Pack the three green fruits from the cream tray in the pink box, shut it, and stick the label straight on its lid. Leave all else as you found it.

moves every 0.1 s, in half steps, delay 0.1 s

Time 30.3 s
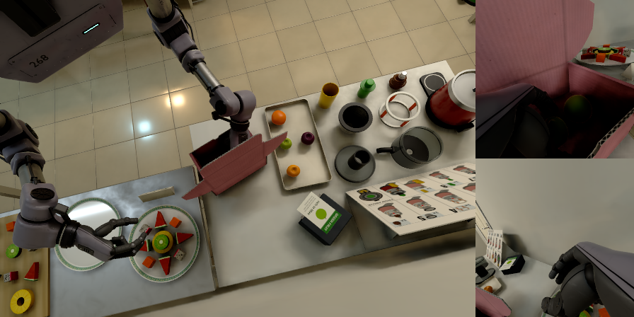C572 R415672258564564542555500417031t515524624i522569625m505569625r489540566l473538560e321660322 L467726323456589486471500596070t515496624i524411626m505411626r489459566l473462559e430662410

L502430501
L508406509
L517402520500502500500
L537418543499508502500
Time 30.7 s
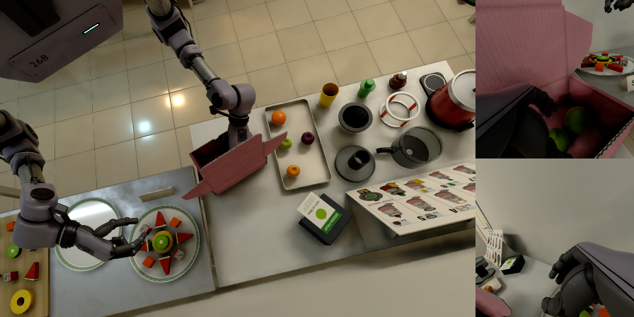C572 R415672258564564542555500417031t515524624i522569625m505569625r489540566l473538560e321660322 L467715323457589486471501596070t515496624i524411626m505411626r489459566l473462560e429661413

L556444562501516504500
L571468573500520506500
L579482574500524506500
L586496566500526506500
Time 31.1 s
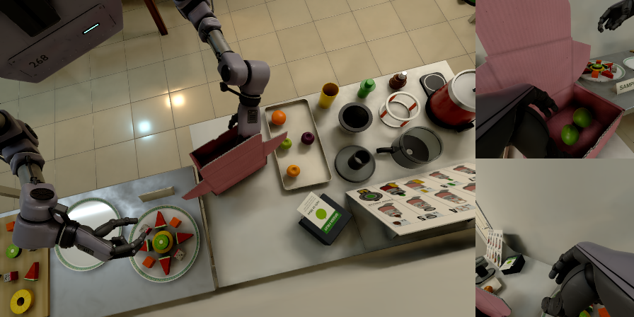C572 R415672258564564543555500417031t515524624i522569625m505569625r489540566l473538560e321660321 L477702335454588491480500598070t515496624i524411626m505411626r489459566l473462560e453652432

L593506557500526506500
L602514541500526506500
L605520525500528506500
L606526509498528506500
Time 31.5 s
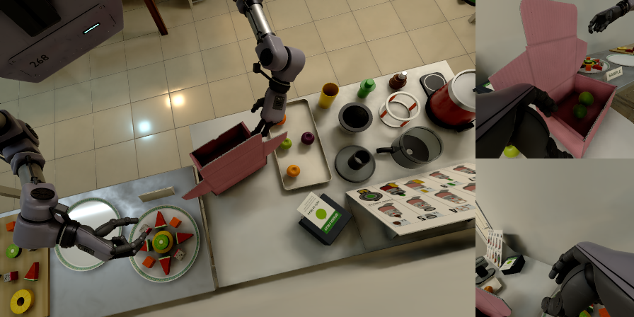C572 R415672258564564542555500417031t515524624i522569625m505569625r489540566l473538560e321660322 L496702347450586500498499600070t515496624i524411626m505411626r489459566l473462560e481637437

L608530497498528506500
L604530483501528504500
L594526469501526504500
L565508447501524504500
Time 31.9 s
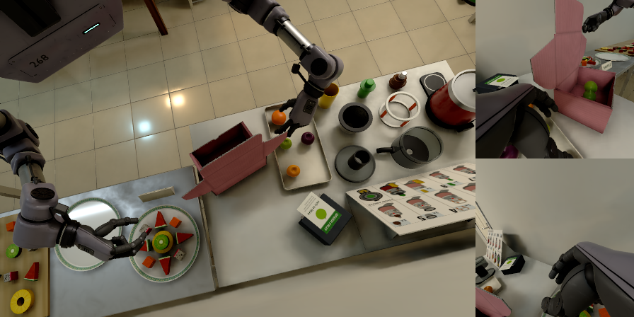C572 R415672258564564542555500417031t515524624i522569625m505569625r489540566l473538560e321660322 L518708348447584509517501598071t515496624i524411626m505411626r489459566l473462560e491644415

L530490432501522503500
L491508443504518501500
L468536462502512501500
L469538486502506501500
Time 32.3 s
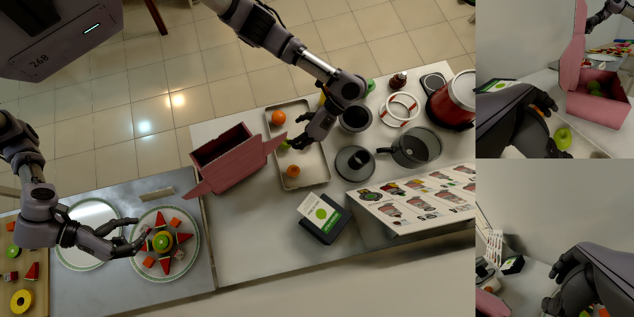C572 R415672258564564542555500417031t515524624i522569625m505569625r489540566l473538560e321660322 L526708337446583516532502595071t515496624i524411626m505411626r489459566l473462560e496645388

hold
hold
L503500499
hold
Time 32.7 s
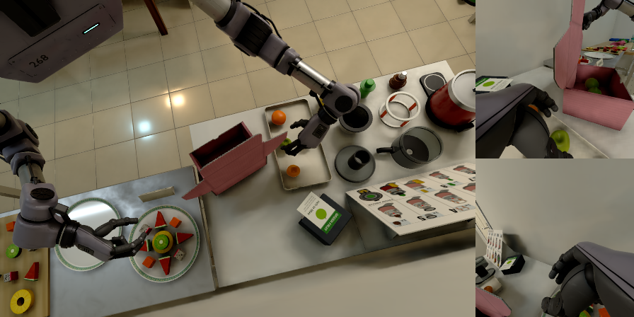C572 R415672258564564542555500417031t515524624i522569625m505569625r489540566l473538560e321660322 L522713335446582519535501594071t515496625i524411626m505411626r489459566l473462560e494646385

hold
L496520501t500499500i500501500m500501500
L493542502500498500500t500495500i500504500m500505500
L489548503499498502500
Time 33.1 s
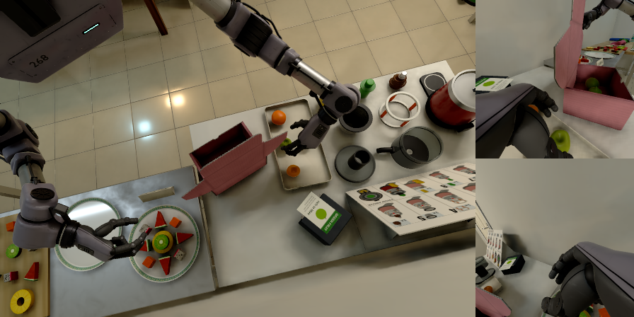C572 R415672258564564542555500417031t515524624i522569625m505569625r489540566l473538560e321660322 L522714335446582519534501594070t515496624i524411626m505411626r489459566l473462560e494646384

L491540501t500496500i500504500m500505500
L496534501t500496500i500504500m500505500
L497530501t500496500i500504500m500505500
L497518501t500496500i500504500m500506500
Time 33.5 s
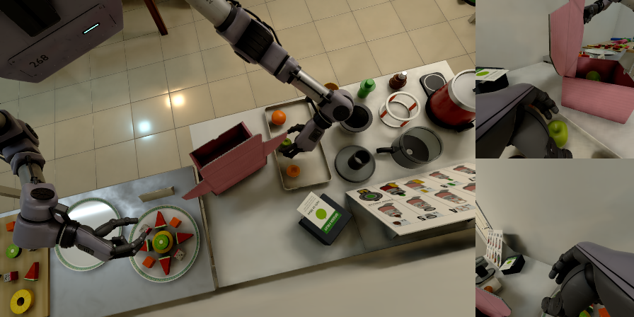C572 R415672258564564542555500417031t515524624i522569625m505569625r489540566l473538560e321660322 L520723335445582518533502594059t515491625i524416626m505418626r489459566l473462560e495645377

Lt500496500i500505500m500506500
Lt500496500i500505500m500506500
Lt500496500i500505500m500506500
Lt500496500i499505500m500506500
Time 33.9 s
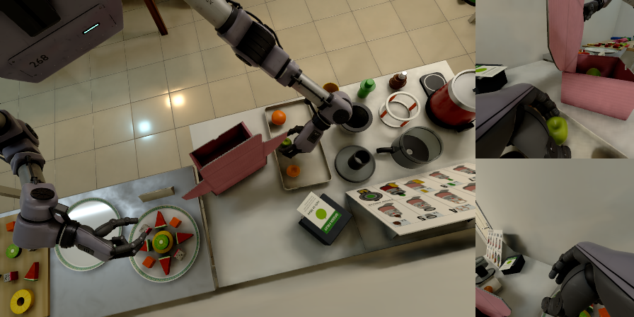C572 R415672258564564542555500417031t515524624i522569625m505569625r489540566l473538560e321660322 L520725335445582518534502594048t515486625i523422626m505425626r489459566l473462560e495644374

Lt500496500i499505500m500506500
Lt500496500i499506500m500506500
Lt499500500i499506500m500501499
Li499506500
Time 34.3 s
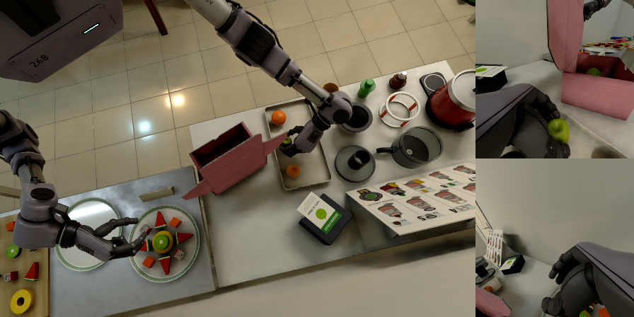C572 R415672258564564542555500417031t515524624i522569625m505569625r489540566l473538560e321660322 L520725335446582518534502594040t515483625i523428626m505430626r489459566l473462560e495644374

Li499506500
Lt500498500i500501500
Lt501492499i500502499m500503499r500500499l500500499
Lt501486498i500504498m500505498r500500497l500500497
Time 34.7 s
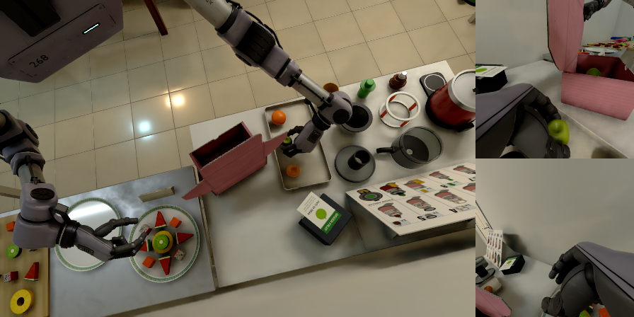C572 R415672258564564542555500417031t515524624i522569625m505569625r489540566l473538560e321660322 L520725335446582518534502594038t515485625i522433626m505430625r489459566l473462560e495644374

Lt501484497i499507498m500507498
L503496499t501490499i500505499m500505499r500500497
L507468498r500500497l500500498
L508442502499498497500l500500498
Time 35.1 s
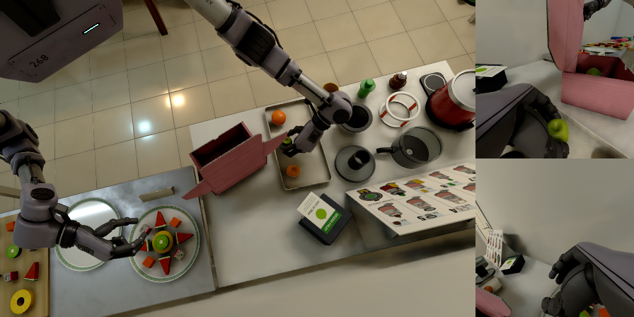C572 R415672258564564542555500417031t515524624i522569625m505569625r489540566l473538560e321660322 L520725335445582518534502594035t515481624i522433625m505431625r489459563l473462557e495644374

L489444528498496493500i500505499r500500497l500500498
L469462551497494489500t500489498i500506498m500506498l500500498
L448472557496492486500t500488498r500499497l500499498
L435468544494490479500t501487498i499507499m500507498r500499497l500499498
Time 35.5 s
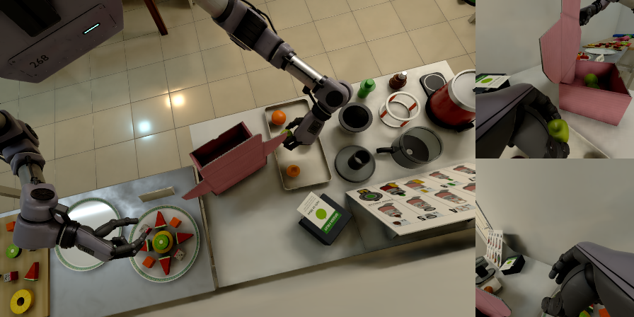C572 R415672258564564543555500417031t515524624i522569625m505569625r489540566l473538560e321660321 L519715340450585516532501595035t515482625i522433625m505431625r489459559l473462554e490649396

L424460528493490477500l500499498
L416454507492488474500r500499498
L413452483491486470500m500506498l500499499
L414456462491486468500
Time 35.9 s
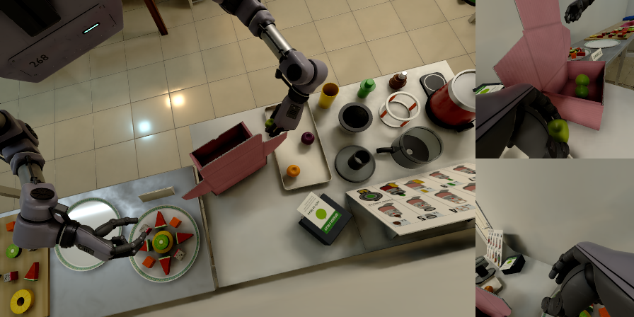C572 R415672258564564543555500417031t515524624i522569625m505569625r489540566l473538560e321660321 L505708346464593510525500597034t515482624i522434626m505431625r488458556l473461552e481645425

L418464446491488470500
L423466433490488472500
L428476431490488472500
L437496436495488477500
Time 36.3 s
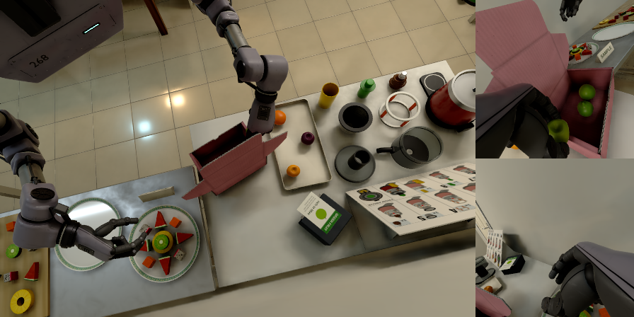C572 R415672258564564543555500417031t515524624i522569625m505569625r489540566l473538560e321660322 L489700336485599501515501599034t515482624i522434626m505431625r488458556l472460551e459654427

L449512448497492484500
L472512470
Lt501490498i500505498m500505498r500499500l500499499
Lt501491499i500504499m500504499
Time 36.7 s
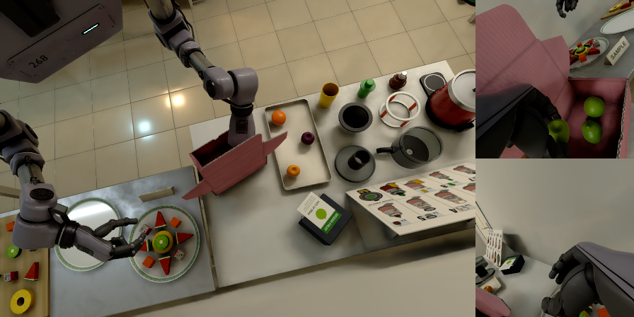C572 R414672258564564542555500417031t515524624i522569625m505569625r489540566l473538560e321660322 L478701325496600497510503599034t515482625i522434626m505431625r488458556l472460551e431662408

hold
L501510498501498498500i500504499
L503542499502492494500
L503574499502490492500
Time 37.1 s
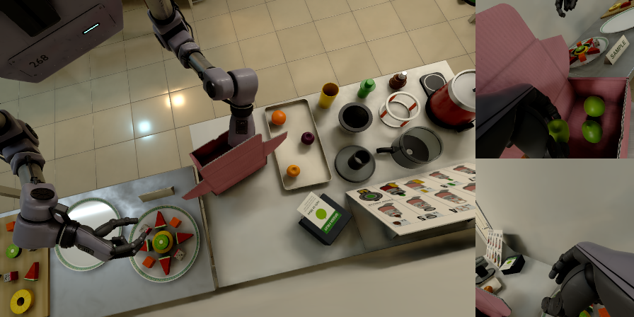C572 R415672258564564542555500417031t515524624i522569625m505569625r489540566l473538560e321660322 L479701325497600498509503600035t515482625i522433626m505431625r488457555l472459550e430662408

L500590500502492494500t500490498m500505498
L502586501t500488498i500506498m500506498
L502566501t500487498
L502546501t501487498
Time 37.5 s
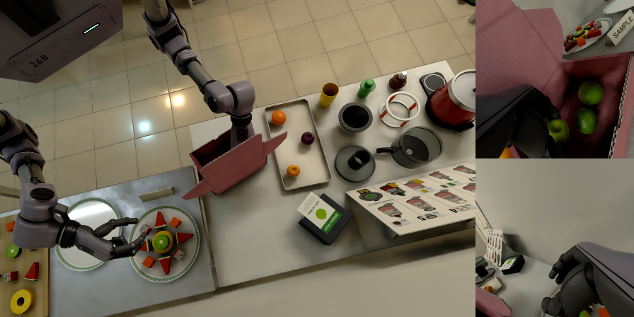C572 R415672258564564542555500417031t515524624i522569625m505569625r489540566l473538560e321660322 L479718325501600499504501600035t515482624i522433625m505431625r488457555l472459550e426662406

L500530500t501488498
L500524500t501491499i500504500m500504499
hold
L500504500i500504499
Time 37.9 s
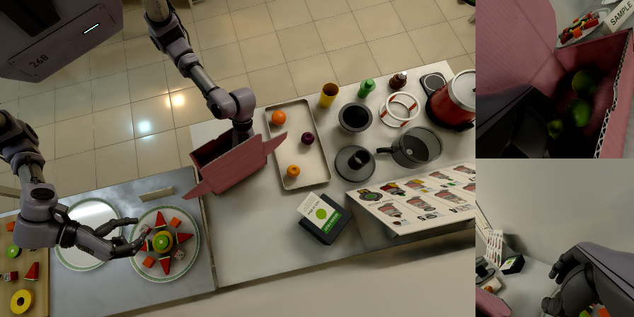C572 R415672258564564542555500417031t515524624i522569625m505569625r489540566l473538560e321660322 L480725325501600499504501600035t515482624i522433625m505431625r488457555l472459550e427662406

hold
hold
Lt500494499i500503499m500503499
Lt500499500i500501500m500501500
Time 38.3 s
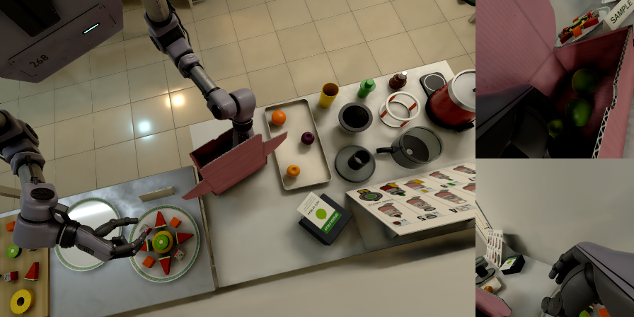C572 R415672258564564542555500417031t515524624i522569625m505569625r489540566l473538560e321660322 L480726325501600499504501600035t515482624i522433625m505431625r488457555l472459550e427662405

Lt500501500i500499500m500499500
hold
Lt500501500i500499500m500499500
Li500499500m500499500
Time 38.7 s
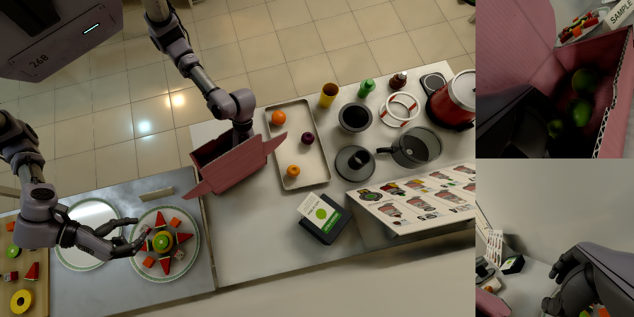C572 R415672258564564542555500417031t515524624i522569625m505569625r489540566l473538560e321660322 L480726325501600499504501600038t515484625i522432625m505430625r488457555l472459550e427662406

Lt500504500i500496500m500496500
Lt500506500i501490500m500491500r500502504l500502503
Lt500507500i501488500m500490500r500503506l500501504
Lt500504500r500503507l500501504
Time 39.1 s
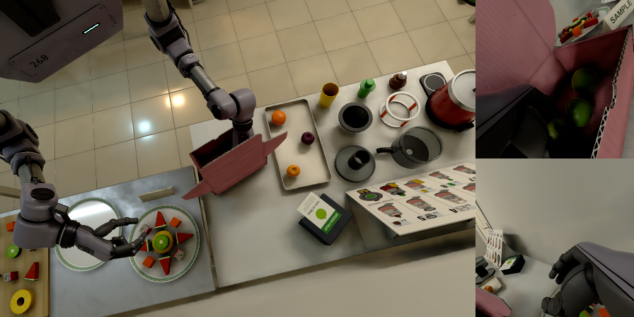C572 R415672258564564542555500417031t515524624i522569625m505569625r489540566l473538560e321660322 L480726325501600499504501600046t515487625i523427625m505425626r488457556l472460551e427662406

Lt501500500r500501506l500501505
Lt500498500r500500504
Lt500497500r500500503l500501504
hold
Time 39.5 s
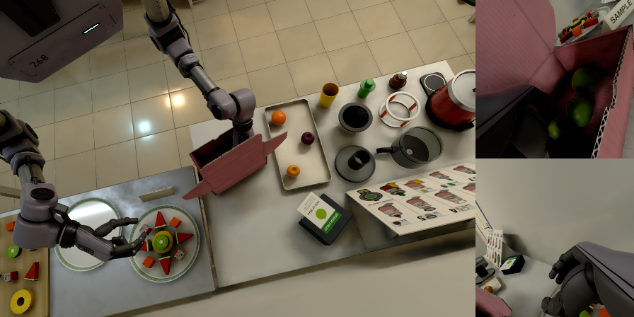C572 R415672258564564542555500417031t515524624i522569625m505569625r489540566l473538560e321660322 L480726325501600499504501600056t515490625i524419625m505418626r489460564l473462557e427662406

L500488500t500499500
L500454500
L501420503
L507396511
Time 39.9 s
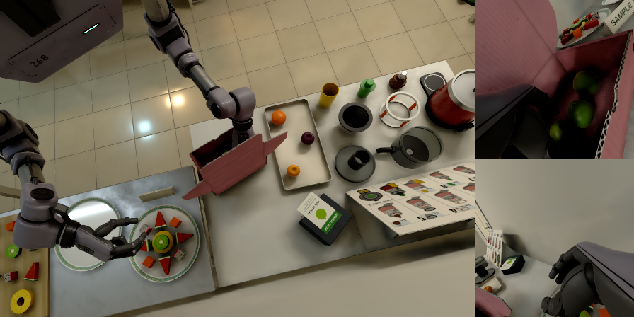C572 R415672258564564542555500417031t515524624i522569625m505569625r489540566l473538560e321660322 L480722325501600499504501600055t515488625i524419625m505418626r489460566l473462559e427662406

L516392522499498502500
L531396541497494510500
L539410555497490516500
L543426556496488520500
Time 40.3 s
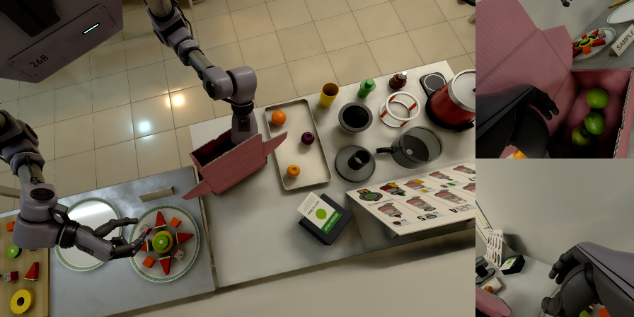C572 R415672258564564542555500417031t515524624i522569625m505569625r489540566l473538560e321660322 L482701329499600497502503600055t515488625i524419625m505418626r489460566l473462559e433661414

L540440546496486520500
L538448539493486521500
L536454526494488519500
L536458514494490517500
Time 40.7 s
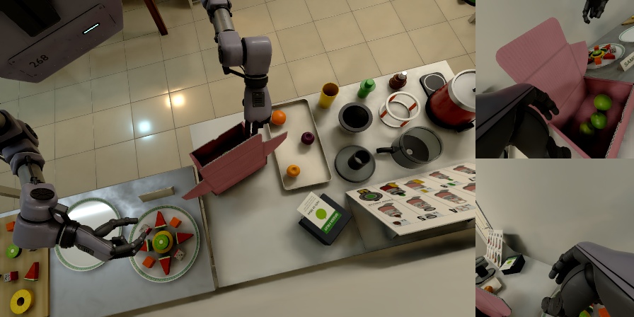C572 R415672258564564543555500417031t515524624i522569625m505569625r489540566l473538560e321660321 L490687339487599494492505600055t515488625i524419625m505418626r489460566l473462559e465642441

L534462505495490515500
L534464505495488515500
L540458486495486522500
L549452459493482529500
